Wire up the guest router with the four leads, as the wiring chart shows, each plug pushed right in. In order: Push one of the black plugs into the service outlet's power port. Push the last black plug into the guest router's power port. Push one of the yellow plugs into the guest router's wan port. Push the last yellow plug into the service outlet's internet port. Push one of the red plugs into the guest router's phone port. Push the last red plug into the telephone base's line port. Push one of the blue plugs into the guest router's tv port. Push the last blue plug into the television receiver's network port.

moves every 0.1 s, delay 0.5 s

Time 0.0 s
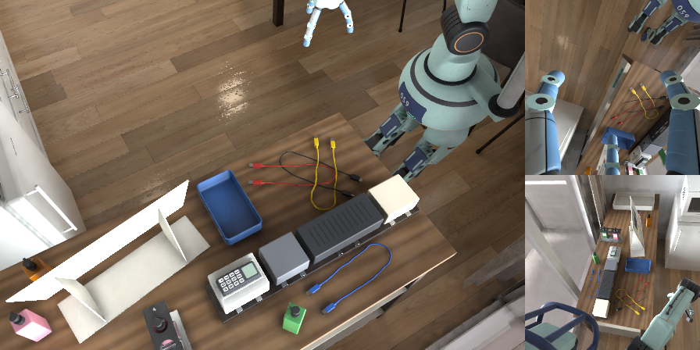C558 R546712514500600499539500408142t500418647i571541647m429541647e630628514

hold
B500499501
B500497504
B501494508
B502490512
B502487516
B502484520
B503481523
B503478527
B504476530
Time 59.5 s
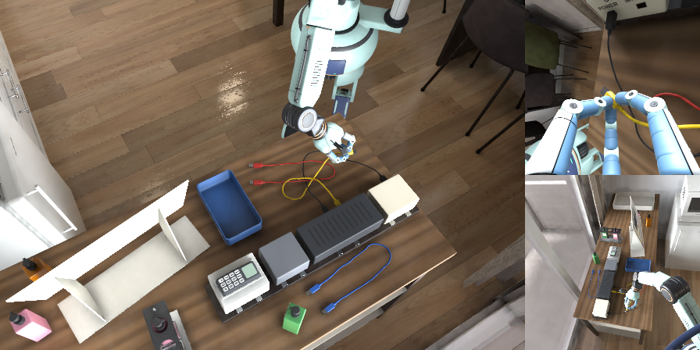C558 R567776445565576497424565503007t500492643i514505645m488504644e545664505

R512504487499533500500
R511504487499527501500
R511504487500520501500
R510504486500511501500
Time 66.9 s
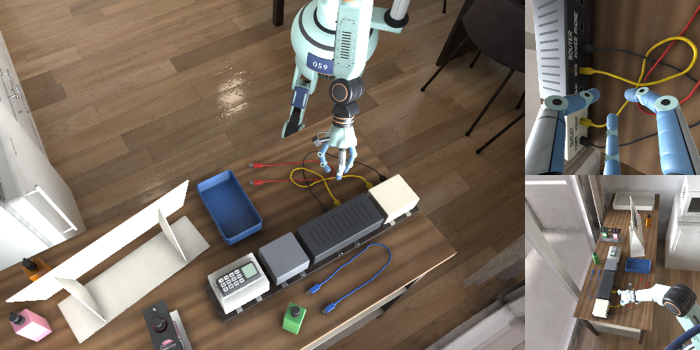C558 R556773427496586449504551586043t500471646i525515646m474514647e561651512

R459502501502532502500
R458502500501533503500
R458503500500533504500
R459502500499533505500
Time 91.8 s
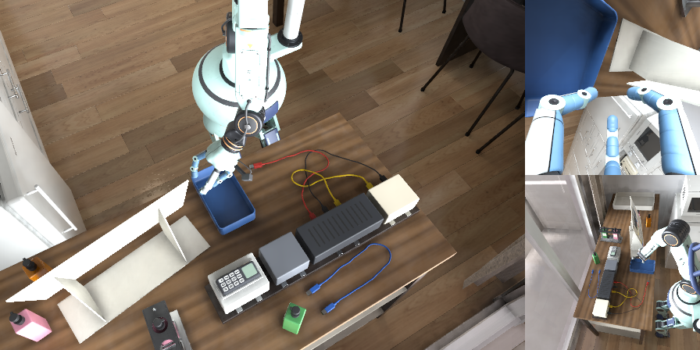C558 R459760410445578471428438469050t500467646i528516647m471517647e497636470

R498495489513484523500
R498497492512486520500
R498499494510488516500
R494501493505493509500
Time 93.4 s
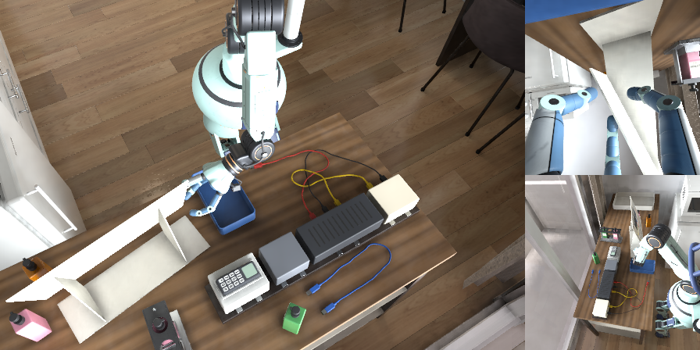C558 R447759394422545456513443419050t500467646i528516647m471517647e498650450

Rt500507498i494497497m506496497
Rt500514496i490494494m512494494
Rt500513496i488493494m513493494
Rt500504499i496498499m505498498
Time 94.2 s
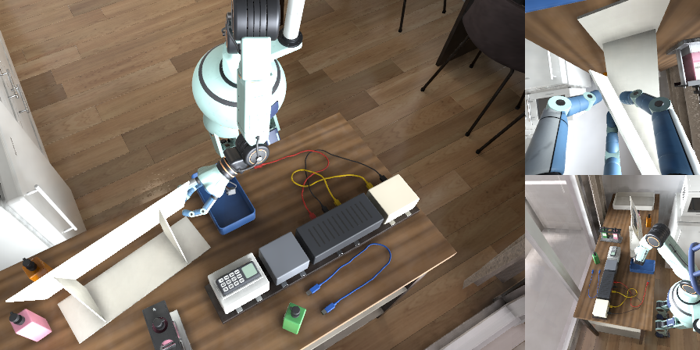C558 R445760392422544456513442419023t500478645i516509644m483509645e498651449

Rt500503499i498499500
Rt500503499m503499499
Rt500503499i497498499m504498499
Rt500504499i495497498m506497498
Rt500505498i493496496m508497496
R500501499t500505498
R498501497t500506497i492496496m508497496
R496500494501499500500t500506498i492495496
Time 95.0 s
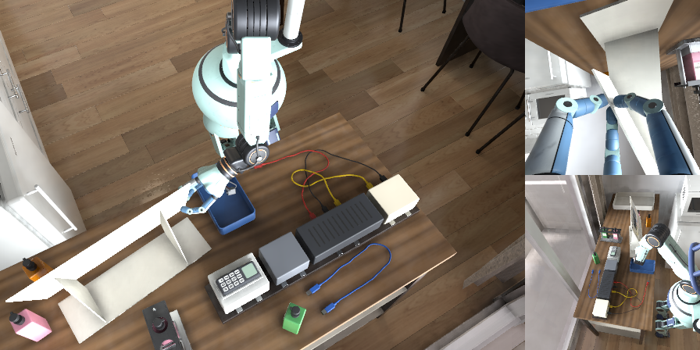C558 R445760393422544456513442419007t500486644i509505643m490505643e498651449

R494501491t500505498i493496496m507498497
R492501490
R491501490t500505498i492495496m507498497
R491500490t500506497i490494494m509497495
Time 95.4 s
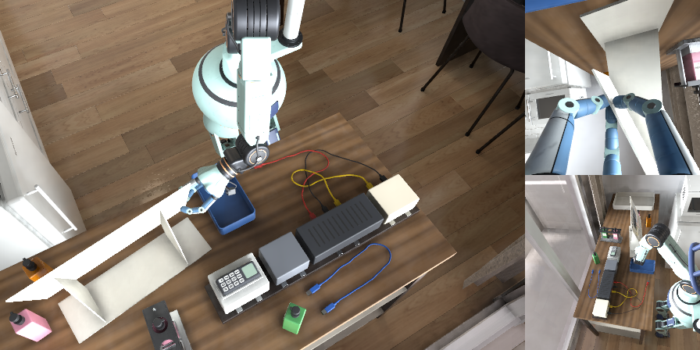C558 R445760392422544456513442419004t500488643i508505643m492503642e498651449

R492500491t500508496i488493493m511496494
R494501493i487492492m511496493
R497501496t500503498i493495496m505499497
Rt500494501i504502501m495506502
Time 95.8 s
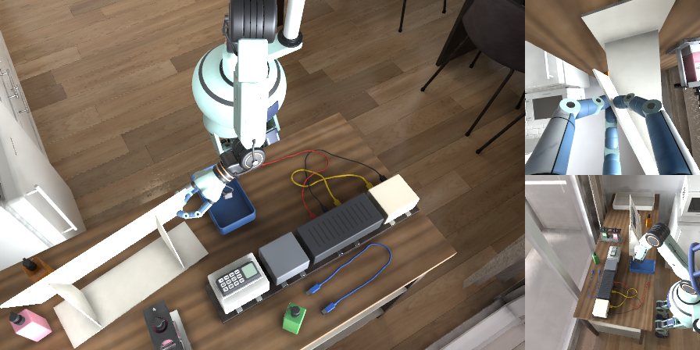C558 R442760389422545456513443419002t500490643i508505643m493502642e496652448

Rt500488503i511506503m487510504
Rt500487504i513507504m486511505
Rm489508504
Rt500497501i504502502m496503502
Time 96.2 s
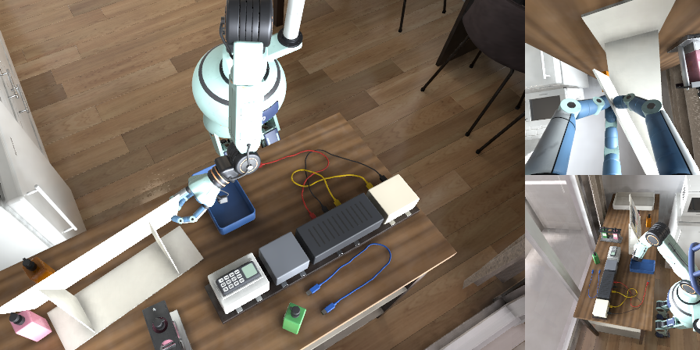C558 R439760385422545456513443419001t500490643i508505643m494501642e494653447

Ri501500500
Rt500495500i504503500m496502500
R502499501t500490500i508505500m492505500
R504497503
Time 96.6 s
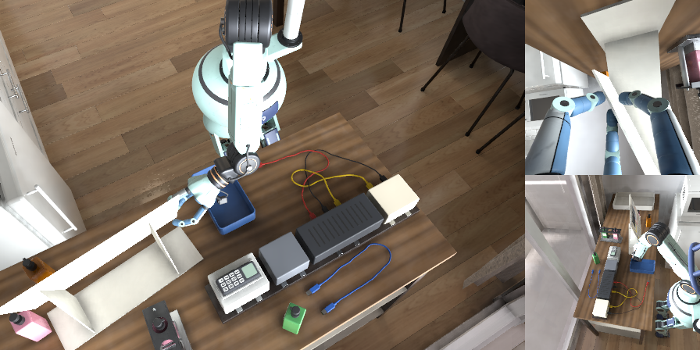C558 R439761385422545456513443419029t500477647i519511646m480511646e494653447

R509494506i505503500
R515492508
R520489511
R521488512
R513492508
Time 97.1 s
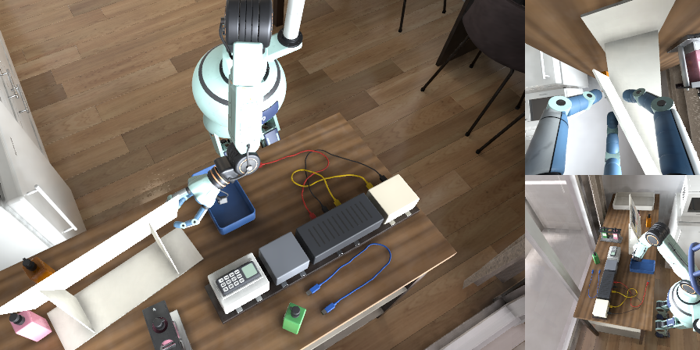C558 R440760385422545456513443419039t500472647i523514647m476514647e494653447

hold
hold
hold
R506502506506497501500t500502499i498499499m502499499
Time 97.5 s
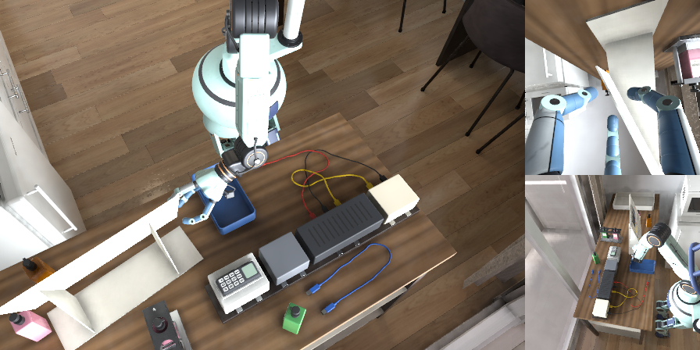C558 R447756390422545456513443419050t500467647i528517647m471517647e499648453

R512505513512494503500t500506498i493496498m507496498
R519507520519491506500t500501500i499499500m501499500
R524509524524488507500t500506499i493496498m508495498
R526510526527487507500t500499501i501500501m499500501
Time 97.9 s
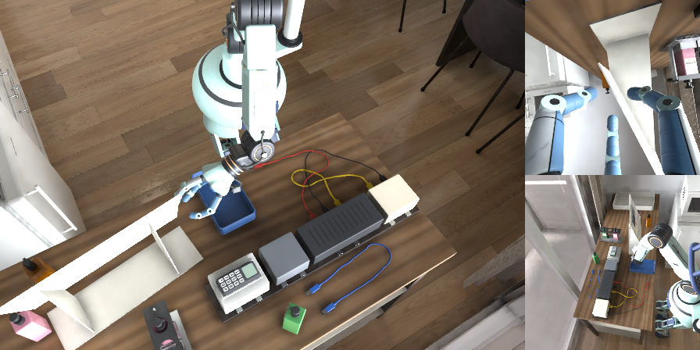C558 R449755391422545456513443419050t500467647i528517647m471517647e499647453

R526511527527486507500t500500501
R526511528527485507500t500498501i503502501
R525510527527485506500m498501500
R526510527527485506500
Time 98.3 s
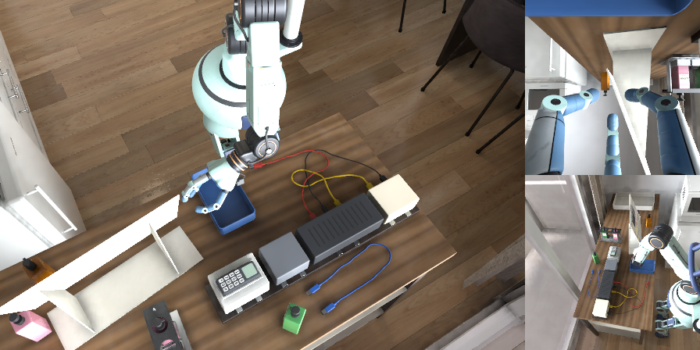C558 R454757396424549458523459412042t500470646i525514646m475515646e502646455

R526511527526484505500
R525511527526484504500
R525511527526484504500
R526511527526483504500
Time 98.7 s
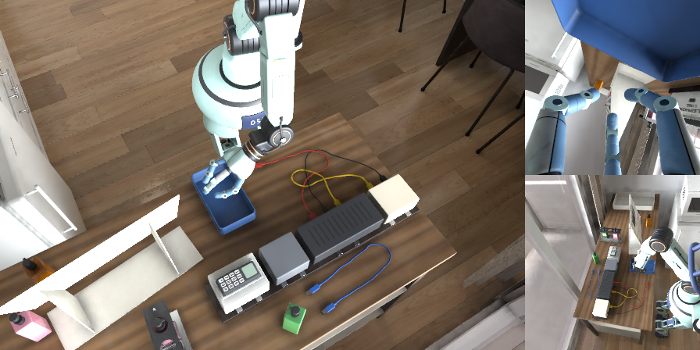C558 R466762408427557463545499411042t500470647i525514647m475514647e507644459

R526511526525482503500
R526511526525481502500
R526511527525481502500
R525511526525481502500
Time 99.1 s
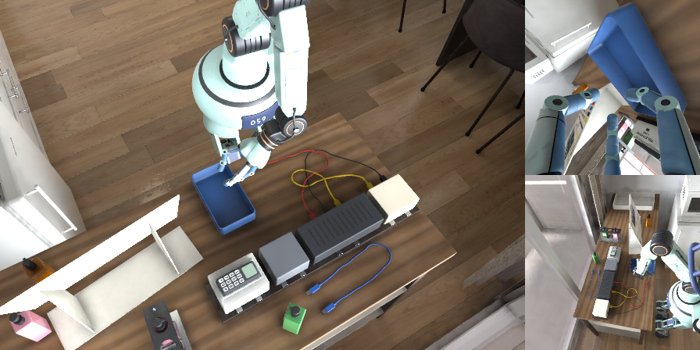C558 R477767420430564470563536431044t500470647i526515647m474515647e513643463

R523512525524481501500
R517515519518486500500
R510518513512491500500
R504519506506496500500
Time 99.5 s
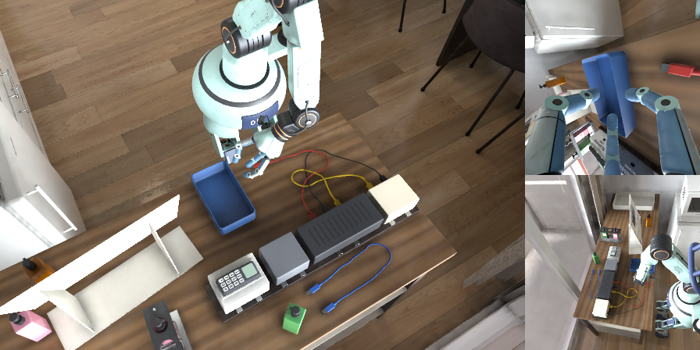C558 R489772432434571477574559470044t500470647i526515647m474515647e519643466

R499517502502499500500
R497510500
hold
R500501500
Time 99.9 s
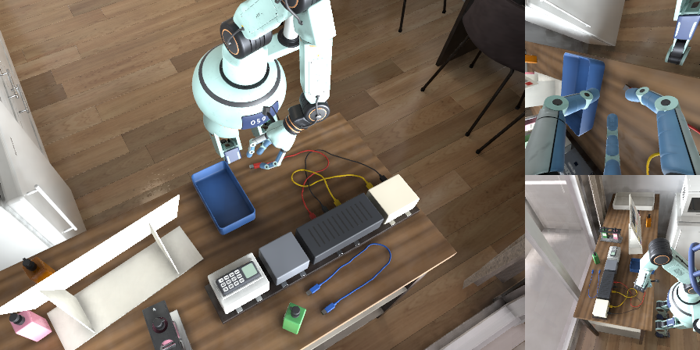C558 R499777443437576484576565511044t500470647i526515647m474515647e525645467

hold
hold
hold
R499501500t500503499i498499499m502499499
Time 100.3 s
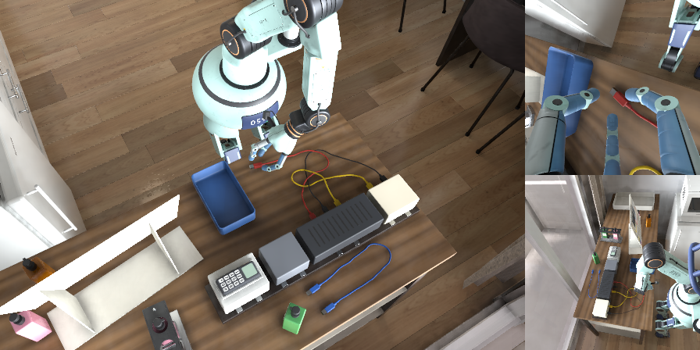C558 R499784444437577485575564517044t500470647i526515647m474515647e529650463

R500503500t500506498i494496498m506496498
R500505500501501500500t500505500i496498500m504498500
R500506500t500504501i498498501
R500506500t500503501i498499501m502499501
R500505500t500501500i498499500m502499500
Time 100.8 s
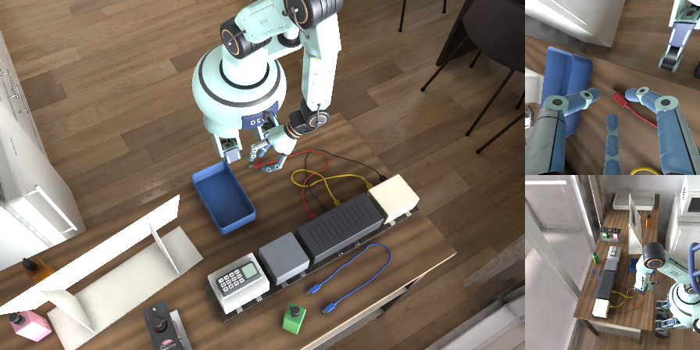C558 R499784444438577485575564517044t500470647i526515647m474515646e529651462

R500504500t500505498i493496498m507496498
R500503500t500502499i498499499m501499499
R500503500t500505498i495497498m504498498
R500503500t500498501i502501501m498501501
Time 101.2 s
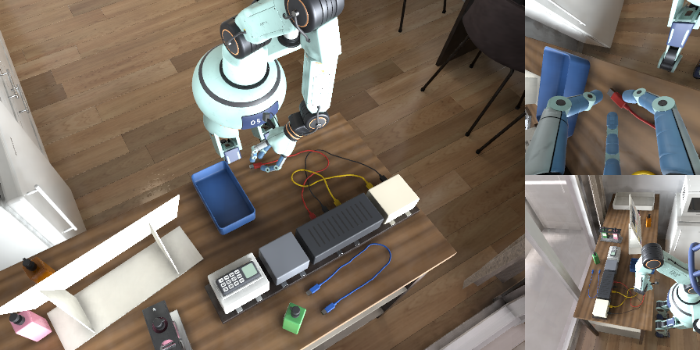C558 R499787445437577487575564517034t500476647i522513646m478513646e530653461

R500502500m498501502
R501502500
R501502500
R500502500
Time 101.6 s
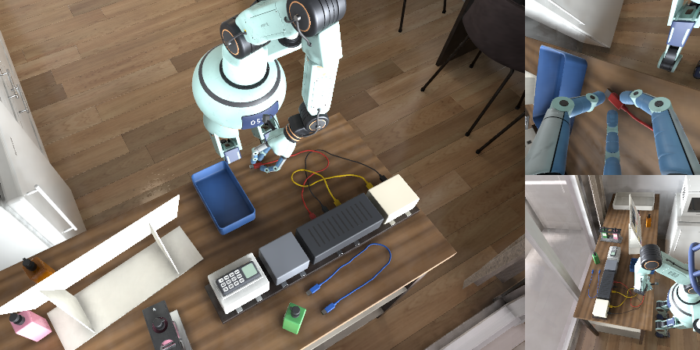C558 R499788445437577487575564517024t500480646i517510645m482510645e531654460

R500502500
R499502500m500501500
R500500500
Ri501501501m500503500
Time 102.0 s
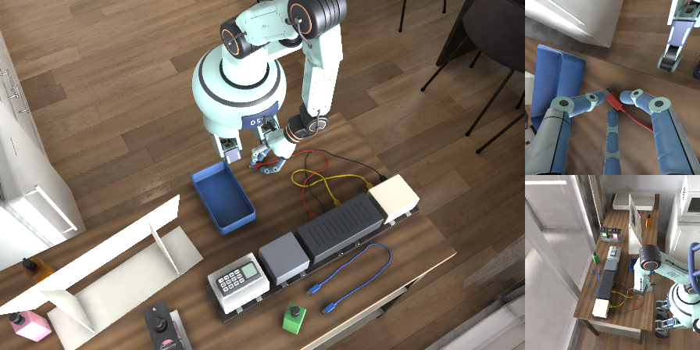C558 R499789445437577487575564517028t500478646i519511646m480511647e532655459

hold
Rm499502501
Rm499502501
hold
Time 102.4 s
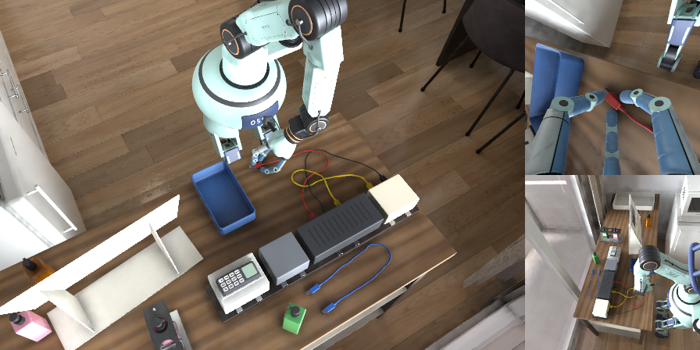C558 R499790445437577486575564517028t500478646i519511646m481510646e532655459

R499500500t500505500i496498500m503499501
hold
R500501500t500505500i495498500m504498500
R500501500t500502499i497498498m504498498
Rt500505498i493496497m508496497
Rt500508497i489494495m511494495
Rt500507497m510494495
Rm509496496
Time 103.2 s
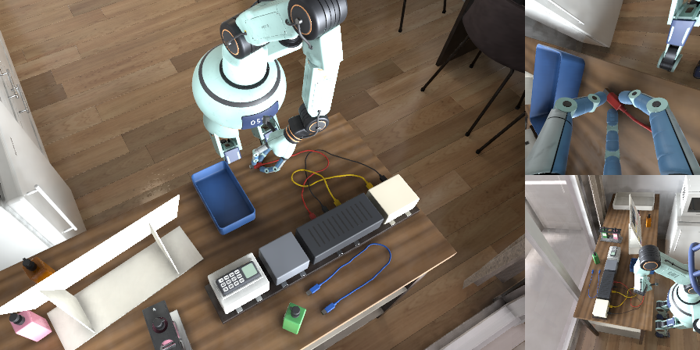C558 R499790445437577486575564517021t500482646i516509647m483510647e532655459

Rt500499501i494500498m506499498
Rt500501500i491498496m509498496
R500501500
hold
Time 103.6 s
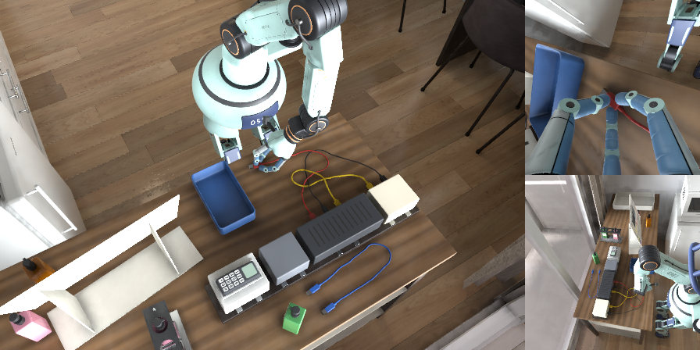C558 R499790445437577487575564517010t500489644i513505645m487505645e532655459

hold
hold
R501488498
R502477494500498499500
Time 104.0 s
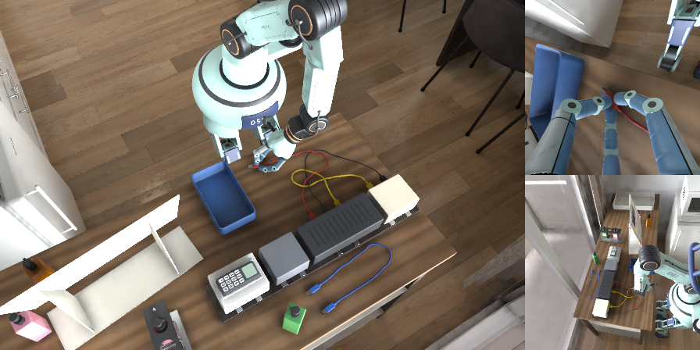C558 R499790445437577486575564517008t500491643i512504645m487504645e532656459

R503477484504491492500
R506482473507483484500
R508485464507477481500
R509487460506472483500
R510488460503469486500
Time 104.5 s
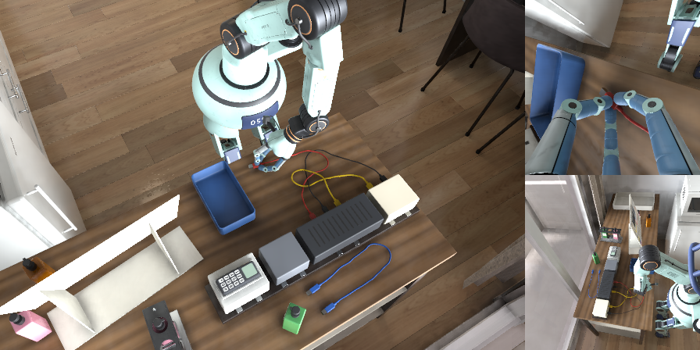C558 R500787444438577486575564517008t500491643i512504645m487504645e529651462

R510489461501467488500
R507492462499467490500
R504493463497469492500
R502495473497477496500
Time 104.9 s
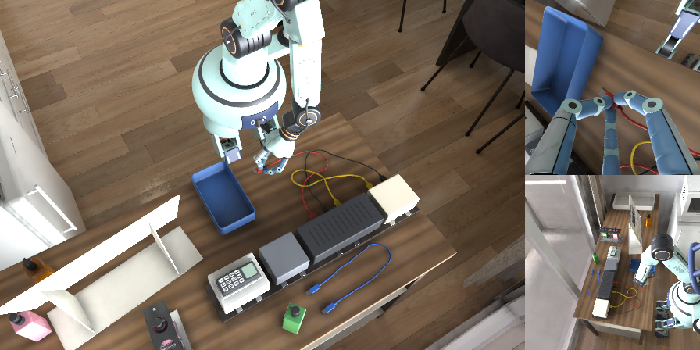C558 R502780433458589481579546539008t500491643i512504645m487504645e516641467

R500497483498486498500
R498499488498491499500
R498499490499491499500
R498499489498491498500
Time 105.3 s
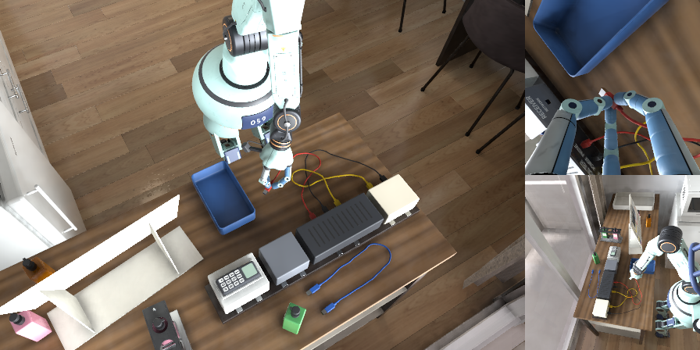C558 R507775413490594469554532578008t500491643i512504645m487504645e505638469

R497499488497491498500
R497500488497491499500
R494501480495484499500
R489501468491474499500
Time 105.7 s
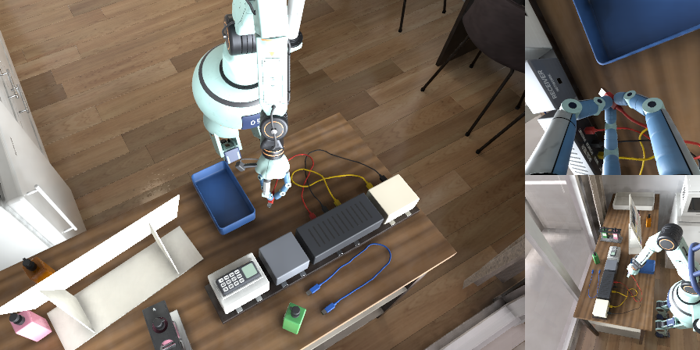C558 R507775406500594465537533587008t500491643i512504645m487504645e502639467

R482502464488469499500
R477501465487468500500
R470501470484469501500
R463501475482470501500
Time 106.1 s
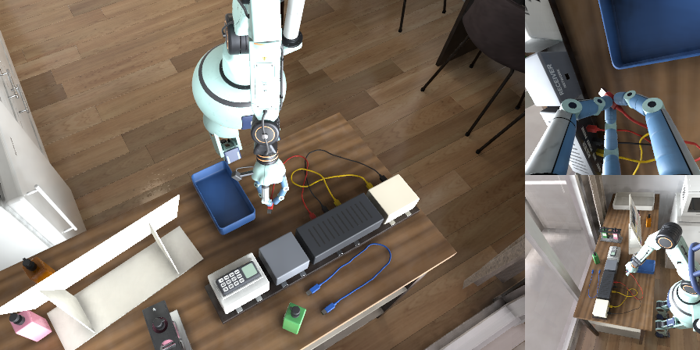C558 R506774401506593463527534590008t500491643i512504645m487504645e501639465

R459500477485480502500
R456500476489493502500
R459502477493501502500
R465504480495505502500
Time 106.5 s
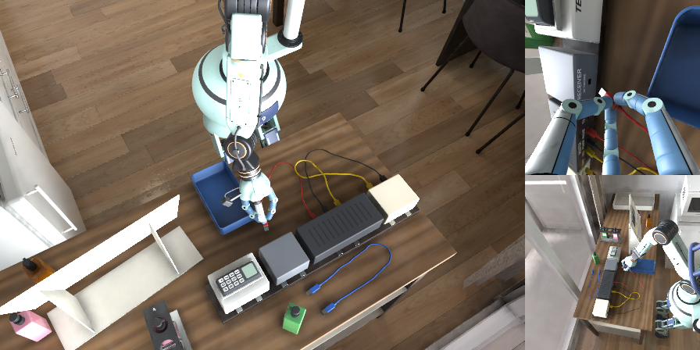C558 R498775385526585455482551584007t500491643i512504645m487504645e489647453

R477507484
R490512488499502501500
R498510493
R500505497
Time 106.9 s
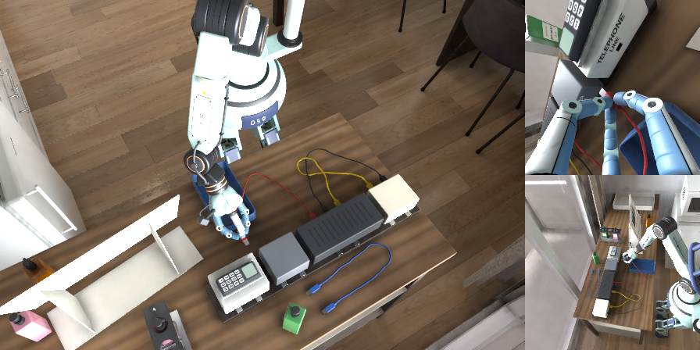C558 R482775376536577447462564567007t500491643i512504645m487504645e478652449

hold
hold
hold
hold
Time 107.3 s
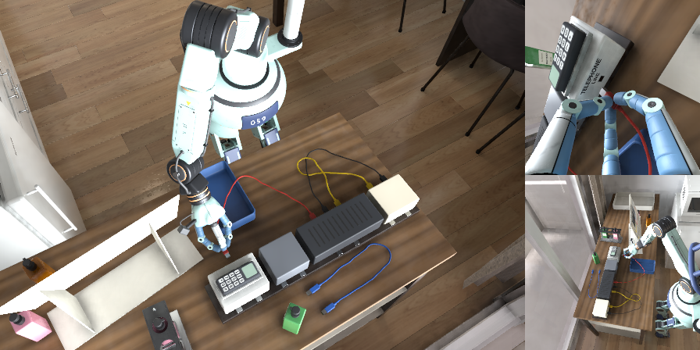C558 R472779368532575442464566566007t500492643i512504645m487504645e473658444

hold
hold
R500500497
R500501495
R501501494499500501500
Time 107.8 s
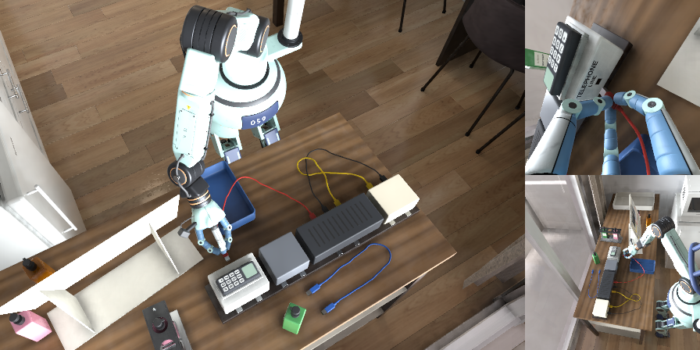C558 R472779368532575442464566566007t500492643i512504645m487504645e473658444

R501501494
R501501495
R501500496
R501500496
R502501497
R502502498
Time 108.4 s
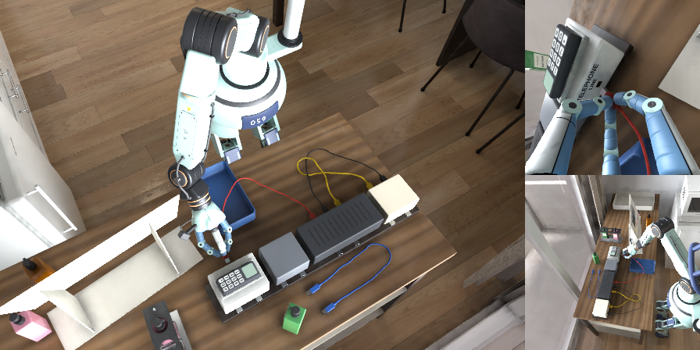C558 R472780365531575442463566565007t500492643i512504645m487504645e473659443

R502502498
R502502499
R502501498
R502499497
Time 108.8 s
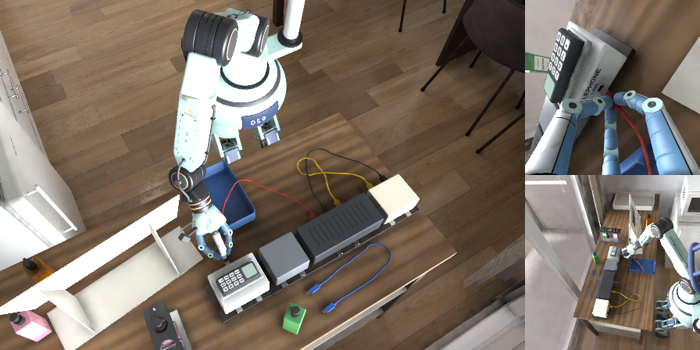C558 R472780364531575442463566565007t500492643i512504645m487504645e474660442

R501498496
R502499496
R502500496
R500500500
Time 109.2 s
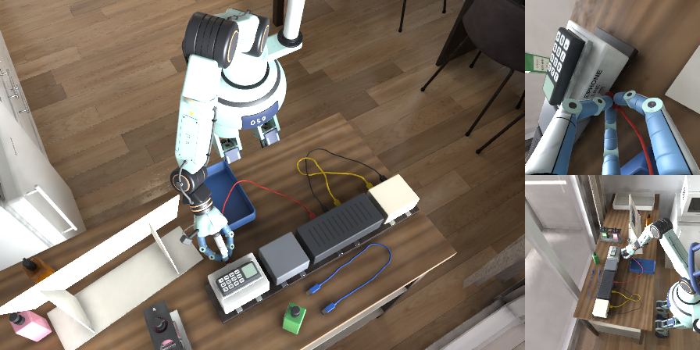C558 R473781363531575442463566565007t500492643i512504645m487504645e474661442

hold
hold
hold
hold
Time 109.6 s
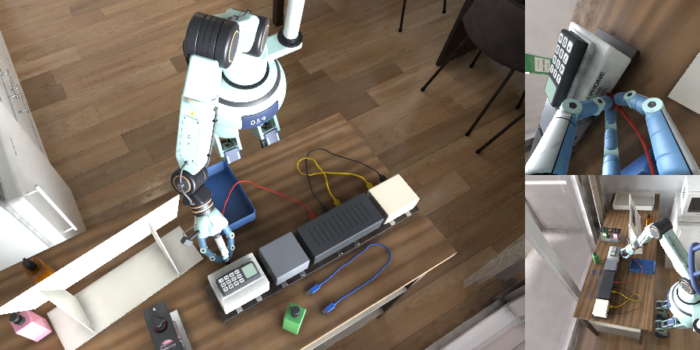C558 R474780362531575442463566565007t500492643i512504645m487504645e474661442

hold
hold
Rt500505497i485495491m516495491
Rt500509495i481492488m520492488
R500501499i480493488
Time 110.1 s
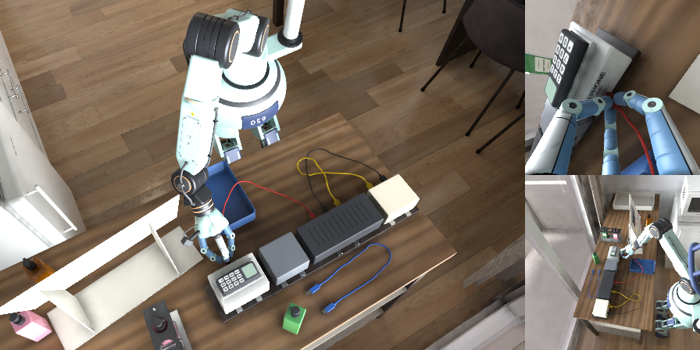C558 R474780362531575442463566565007t500492643i512504645m487504645e474661442

R500501498t500506496m520493488
R501502497
R501503496t500505497i480493488
R501502496
R502501495
R503501494
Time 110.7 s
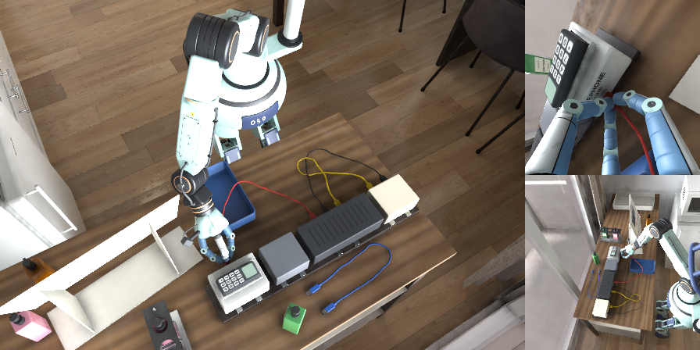C558 R474780362531575442463566565004t500494642i512503644m488503644e474661441

R503502494
R503502494
R503502493
R504502492t500503499i479492487m520492487
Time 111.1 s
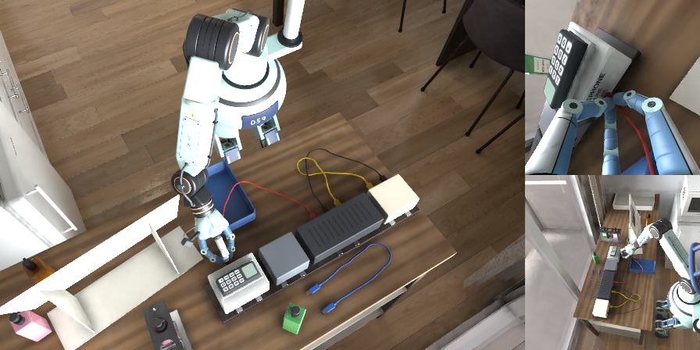C558 R474781361531575442463566565004t500495641i512503644m488503644e474662441

R504502493
R503502494
hold
hold
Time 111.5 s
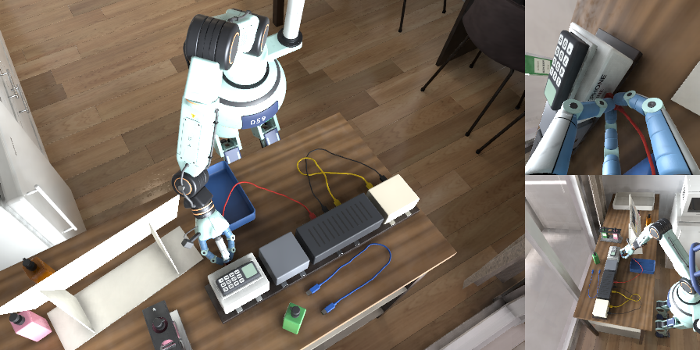C558 R474781360531575442463566565004t500495640i512504644m488504644e475662441

R500501498t500501499i486495492m514494492
R498500502t500501500i496499499m504498499
R497499505t500499500i501501500m499501500
R495496508
R494488511t500497500i502502500m499503500
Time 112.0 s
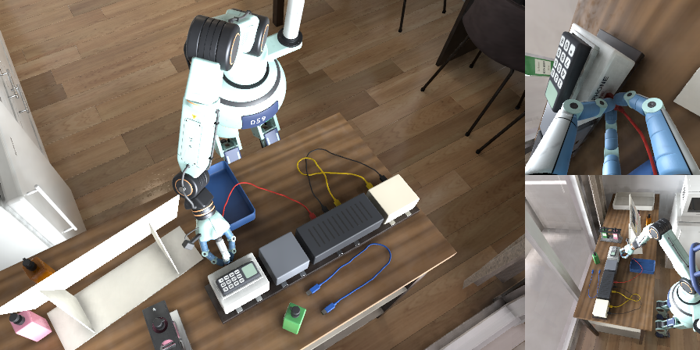C558 R475781360531575442463566565004t500496640i512504644m488504644e475662440

R496478512500501501500t500494501i504503500m497503500
R510468507501505503500t500482503i511508501m489508501
R525461502502510506500t500482504i511509501m490508501
R536460497501514507500t500485504m492507502
